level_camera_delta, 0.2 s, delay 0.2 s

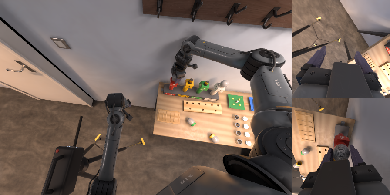R 204 749 437, 0 100 0, -21 0 98, 54. L -150 726 206, -6 99 10, 85 0 53, 94. Base. Camera 966, 0 93 36, 100 0 0

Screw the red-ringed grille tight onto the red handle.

R500500500500487500491 L500500500 B500500500
